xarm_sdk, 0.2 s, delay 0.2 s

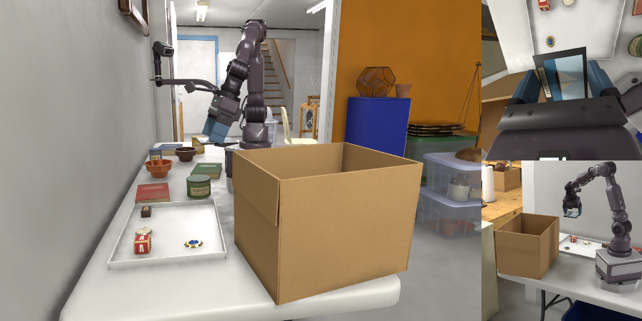R 396 119 291, 30 -24 -92, -60 -80 1, 81. Camera 1015 652 424, -79 -56 -24, -58 81 0
arm.set_servo_cartesian([396.3, 119.0, 290.6, 179.1, -22.9, -36.5])
arm.set_gripper_position(733)

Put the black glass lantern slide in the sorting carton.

arm.set_servo_cartesian([398.9, 212.0, 323.0, 179.0, -21.0, -31.8])
arm.set_gripper_position(679)
